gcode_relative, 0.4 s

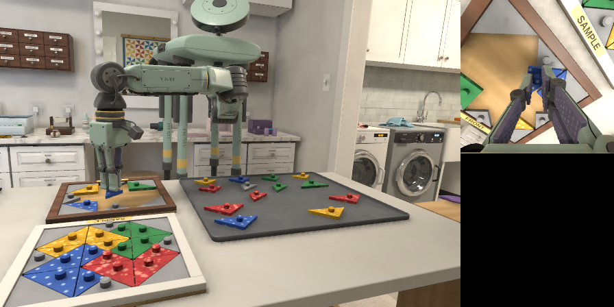R 614 -496 73, 0 1 -100, 65 -76 -1, 12. Base. Camera 1373 -589 293, -86 47 -19, 47 88 4

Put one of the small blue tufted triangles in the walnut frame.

G91 G1 X-2.7 Y-13.8 Z-8.1 A0.2 B-0.2 C3.5 S0.0
